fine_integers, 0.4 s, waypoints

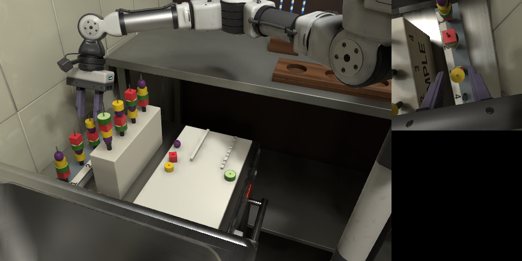R 793 269 149, -17 33 -93, 88 47 1, 37. Base. Camera 54 607 664, 57 -57 -59, -70 -71 1
79308,26889,14928,-14457,-24001,-2905,3676,0,0,0

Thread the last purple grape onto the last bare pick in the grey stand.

78998,26397,24348,-14652,-23901,-2868,3076,0,-2,0
